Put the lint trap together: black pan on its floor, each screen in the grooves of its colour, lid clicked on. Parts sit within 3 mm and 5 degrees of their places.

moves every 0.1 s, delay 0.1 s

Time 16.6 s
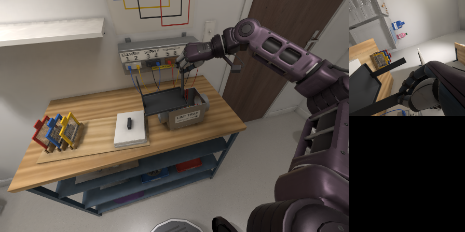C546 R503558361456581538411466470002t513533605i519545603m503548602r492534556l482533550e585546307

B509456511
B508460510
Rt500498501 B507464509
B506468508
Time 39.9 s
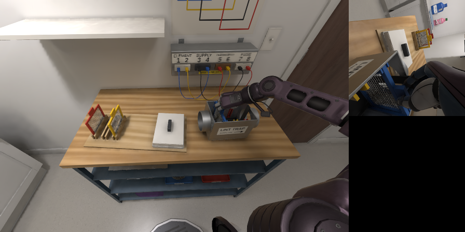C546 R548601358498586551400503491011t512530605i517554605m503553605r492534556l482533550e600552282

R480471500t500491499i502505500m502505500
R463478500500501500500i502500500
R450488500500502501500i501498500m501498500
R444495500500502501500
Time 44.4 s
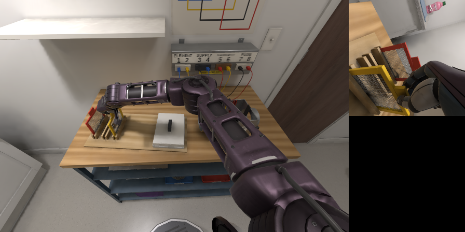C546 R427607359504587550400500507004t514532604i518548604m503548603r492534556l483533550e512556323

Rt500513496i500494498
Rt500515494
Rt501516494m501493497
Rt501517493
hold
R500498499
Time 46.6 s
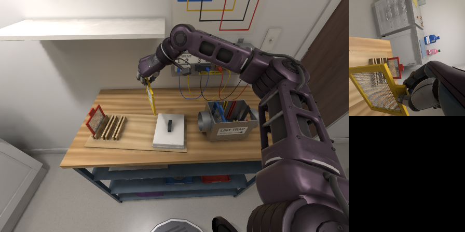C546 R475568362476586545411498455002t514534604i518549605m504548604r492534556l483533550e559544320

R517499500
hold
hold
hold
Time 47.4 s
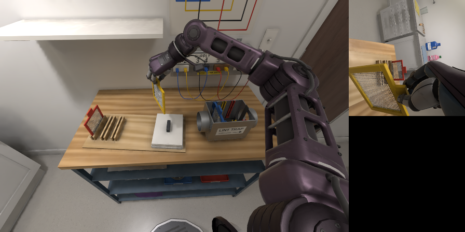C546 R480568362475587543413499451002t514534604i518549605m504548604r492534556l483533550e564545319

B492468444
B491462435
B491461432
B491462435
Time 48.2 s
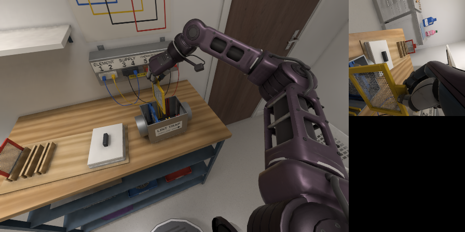C546 R479568362474586543413498450002t514534604i518549605m504548604r492534556l483533550e560545319

hold
hold
hold
hold
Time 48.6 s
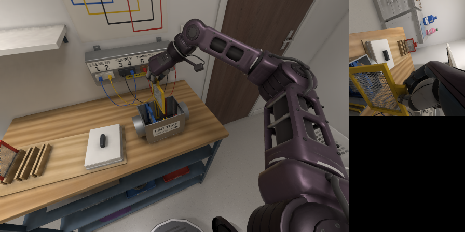C546 R480568362474587543413499450002t514534604i518549605m504548604r492534556l483533550e562545319

hold
hold
hold
R497505502497501497500
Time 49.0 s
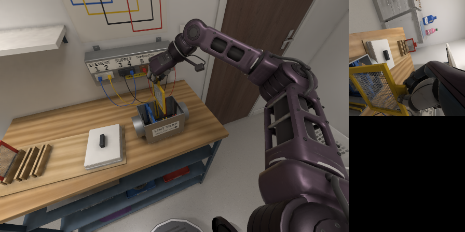C546 R480568362474587543413499450002t514534604i518549605m504548604r492534556l483533550e561545319

R495510505494502495500
R495512506494502496500
R496510504496501498500
R498508501499500499500
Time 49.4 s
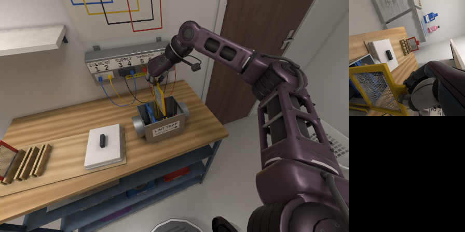C546 R479572364479591537412499452002t514534604i518549605m504548604r492534556l483533550e557546321

R499506500
R498506501
R497506503
R498508501501500500500
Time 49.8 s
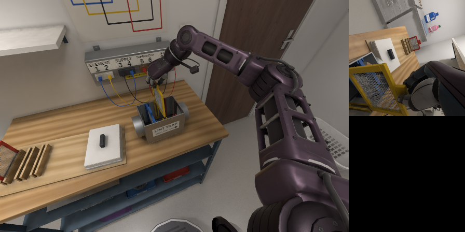C546 R478576366480591537412500452002t514534604i518549605m504548604r492534556l483533550e555547322

R500510497502500501500
R503514492505500502500
R504518489506500503500
R503524490506500503500
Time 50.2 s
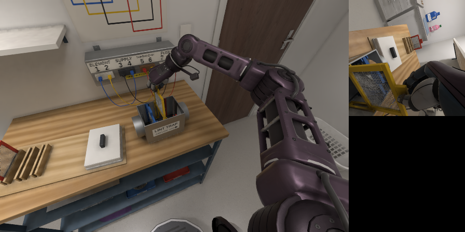C546 R479582364478588542412500452002t514534604i518549605m504548604r492534556l483533550e560551320

R502528493504500502500e513512494
R501533496e506512497
R500534498
R499532498
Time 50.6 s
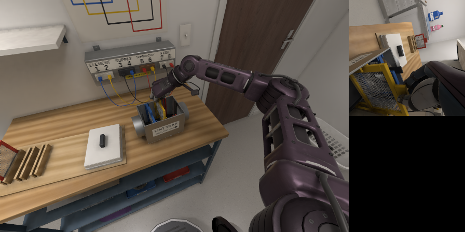C546 R480595362476586545412500452002t514534604i518549605m504548604r492534556l483533550e563557319

R499525498
R499517499
R499510499
R499504498
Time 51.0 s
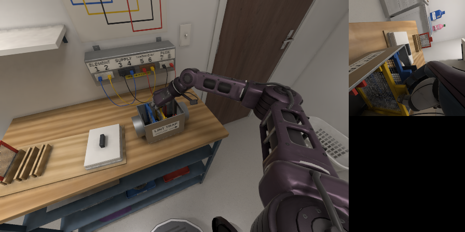C546 R479603362476586545412500452002t514534604i518549605m504548604r492534556l483533550e563561318

hold
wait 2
Rt499502499i500497499m500496498
R499498499t500501500i500500501m500499500
R499497499t500498500i500502500m500502500
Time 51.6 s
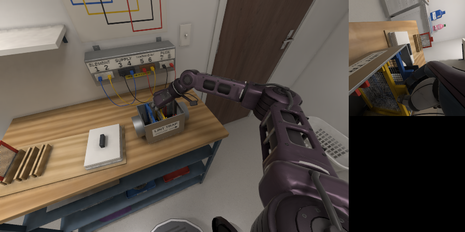C546 R479603362476586545412500452003t514533604i519549605m504548604r492534556l483533550e563561318

R499494499t500497500i500505500m500505500
R500484499t500488499i500511499m500512500
R497474499t499486499i501509500m501510501
R485471498500503500500t499490500i501505500m501506501
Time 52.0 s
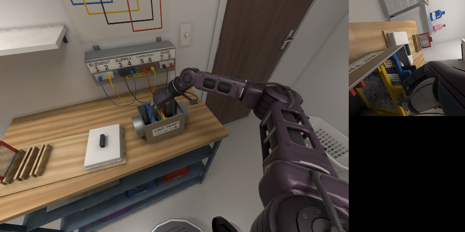C546 R479600362476586545412500452013t514529605i519554605m503554604r492534556l483533550e563560318

R470475497500507500500e481484509
R457485497500510500500m501500500e471483512
R449495498500512500500
R446502498500513500500
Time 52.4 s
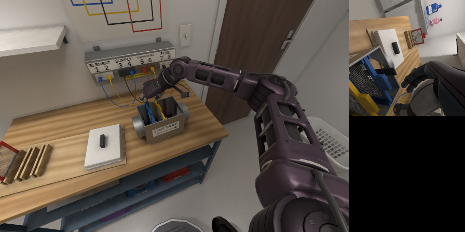C546 R466591362481586547408500462029t513518604i520559605m505560605r492534556l483533550e551552323

R446504497501513500500
R448505497501512500500
R447505497500512501500
R447505497500513501500
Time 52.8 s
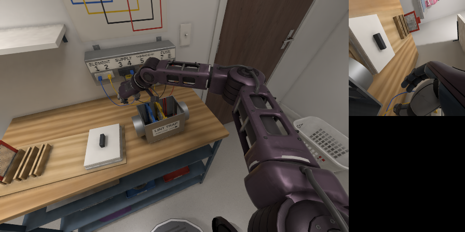C546 R448592362489587549403501477029t513518605i520559605m505560605r492534556l483533550e537551326

R446507497500513500500
R447507497501512500500
R449506497501512500500e442500486
R457505498501510500500
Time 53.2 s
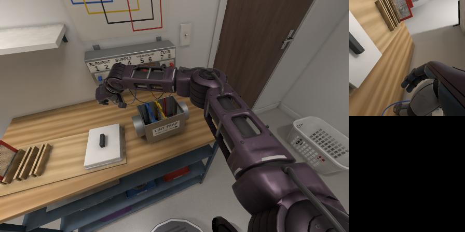C546 R424595361499587550400500497029t513518605i520559605m505560605r492534556l483533550e508551322

R467503498501508500500
R482502498
hold
R500500500
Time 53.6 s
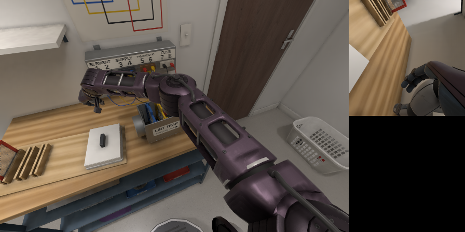C546 R413596361504587550400501506029t513518605i520559605m505560605r492534556l483533550e497552318

hold
hold
B500501501
R500500499500501500500 B501507509
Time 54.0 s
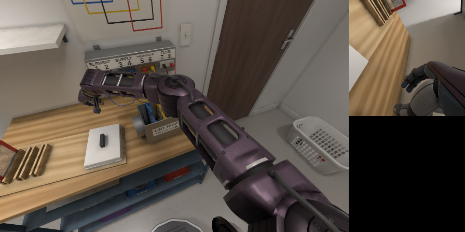C546 R412596361503587550400500506029t513518605i520559605m505560605r492534556l483533550e497552318

B503519525
R497500498500500500500 B505534542
B506545556
B507552564
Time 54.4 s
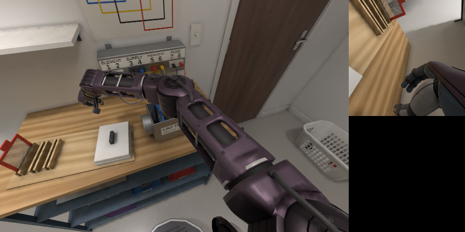C546 R411596361503587550400500507029t513518605i520559605m505560605r492534556l483533550e489552317

B507554567
B506552565
B505545557
B504535544
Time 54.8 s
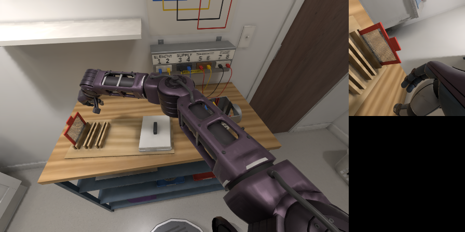C546 R413596361504587550400500507029t513518605i520559605m505560605r492534556l483533550e494552317

B503522528
hold
hold
hold
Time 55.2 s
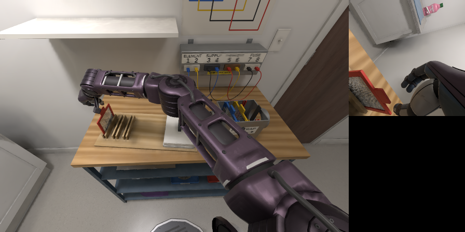C546 R413596362504587550400500507029t513518605i520559605m505560605r492534556l483533550e499552319

hold
hold
hold
hold
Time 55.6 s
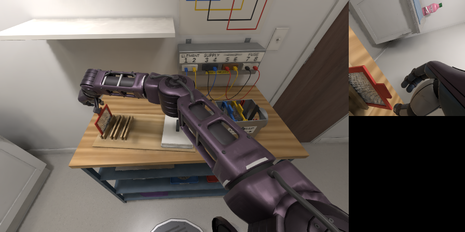C546 R412596361503587550400500507029t513518605i520559605m505560605r492534556l483533550e497552318

hold
R499508498t500505500i500496500m500495500
R497517498
R497522498500501500500t500502500i500498500m500498500
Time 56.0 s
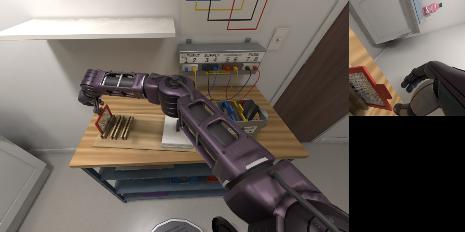C546 R412598361503587550400500507024t513521605i520558605m505557605r492534556l483533550e496554318

R498523498t500505499i500498500m500498500r500500499e496519497
R499519499t499500500i500501500m500500501r500499500e497518497
R500513499t500506499i500498500m500497499r500500499l500500499
R500506499t501512497i499494499m500493498r500500498l500500498
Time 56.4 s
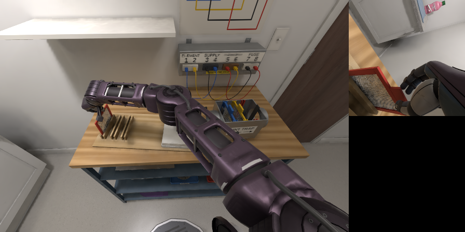C546 R412607361504587549400500508019t512524604i520556605m505555606r492534555l483533550e495560316

Rt500499500i500499500m500500499r500500501l500500501
Rm500502501r500500501l500500501
hold
Rt501505501i499497500m498496500
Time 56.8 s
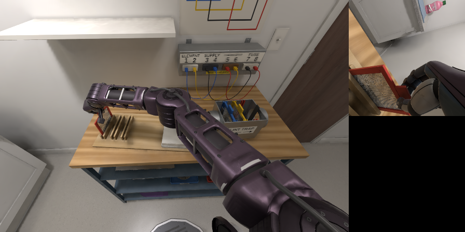C546 R411608361504587550400500508016t513525604i519554605m505554605r492534555l482533550e495561316

Rt501507500m498494498
Rt501508500i499496500m499494498
Rt501509498i499495499m500494498
Ri499495499m500495499
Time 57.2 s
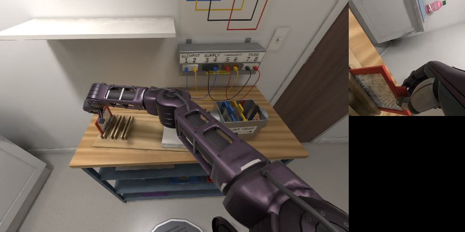C546 R411608361504587550400500508005t513532604i518551605m504548603r492534555l482533550e495561316

Rt501509498i499494499m500494498
Rt501512496i500494498m500494497
Rt501514495i500493497m500493496
Rt501516494i500493497
Rt501517493i499493497m501493496
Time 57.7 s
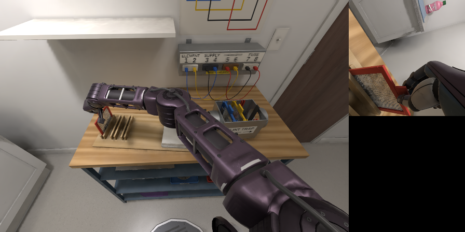C546 R412608361504587550400500507000t513534604i518546604m503547603r492534555l482533550e495561316

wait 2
R500487499
R500474499
R503465498501499500500
R509463498500498500500
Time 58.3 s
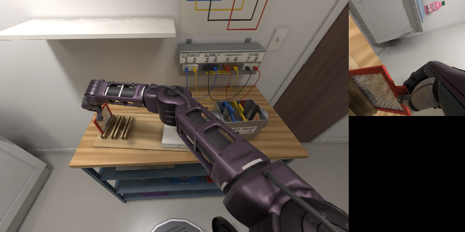C546 R412602361504587550400500507000t513534604i518547604m503547603r492534555l482533550e496556318

R524464498500495500500
R538468499500493500500
R547470499500491500500
R549470498500490500500e555485512
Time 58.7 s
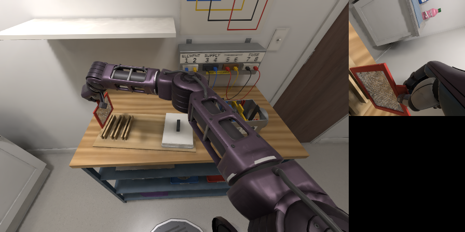C546 R423587361500586550400500500000t514534604i518547604m504546603r492534555l482533550e513550324

R548472497499490499500e552483507
R548472497499490499500
R549474498499490499500
R551477498499489500500
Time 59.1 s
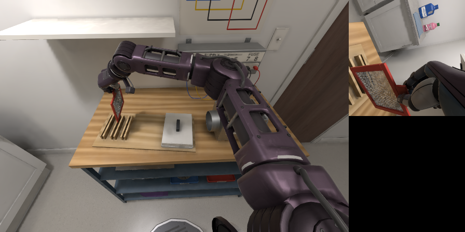C546 R443575360493586550401500485000t514534604i518547604m504546603r492534555l482533550e534544326

R552481498500489499500
R553485498500489499500
R554489498499489499500
R555494498499489499500
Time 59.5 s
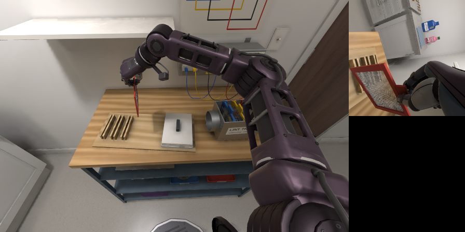C546 R464568359485586548405500470000t514534604i518547604m504546603r492534555l482533550e553545322

R556497498499488499500e543506484
R554499498499489500500e539506483
R545500498500491500500e532504484
R534501498500493499500
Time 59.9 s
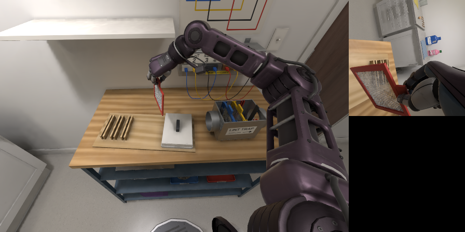C546 R486568359478587545410500456000t514534604i518547604m504546603r492534555l482533550e569548316

R518500499499496499500
hold
hold
hold
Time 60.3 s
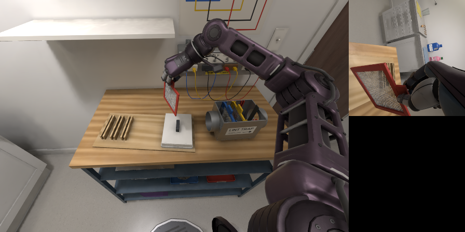C546 R493568359476587543413500451000t514534604i518547604m504546603r492534555l482533550e571548314

B500499499
B500493492
B500482478
B500469462
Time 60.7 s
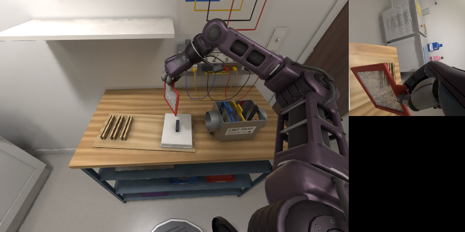C546 R494568359477587543413501451000t514534604i518547604m504546603r492534555l482533550e575548314

B500459450
B500451441
B500448437
B499449438
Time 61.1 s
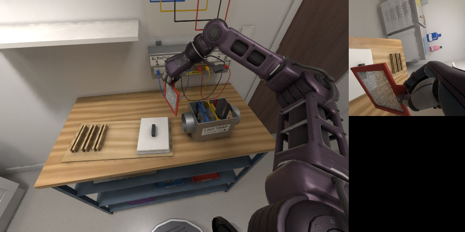C546 R494568359476587543413500451000t514534604i518547604m504546603r492534555l482533550e576548313

B499453443
B500461453
B500472466
B500485481
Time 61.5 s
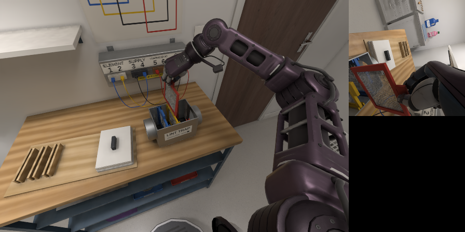C546 R493568358476587543413500451000t514534604i518547604m504546603r492534555l482533550e572548314

hold
hold
hold
hold
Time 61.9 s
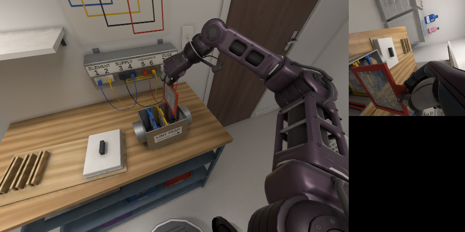C546 R492568358476587543413500451000t514534604i518547604m504546603r492534555l482533550e571548315

hold
hold
hold
R498499499500500499500
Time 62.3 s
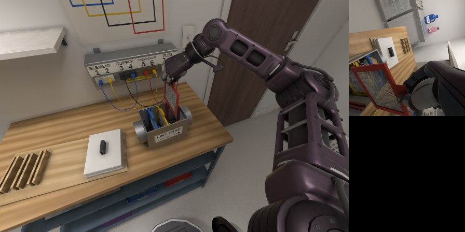C546 R493568359476587543413500451000t514534604i518547604m504546603r492534555l482533550e571548314

R498501501498500496500
R497504502497500493500
R495508503496500492500
R495511504496499492500e486495507
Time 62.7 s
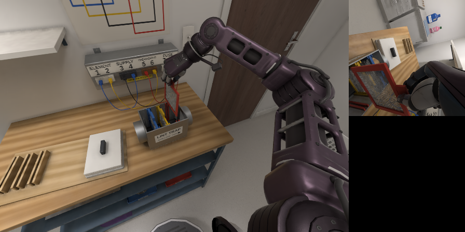C546 R493569360482590540413504451000t514534604i518547604m504546603r492534555l482533550e567547317

R496511504496499494500e488496506
R497509503497500496500
R499507501
R499507500
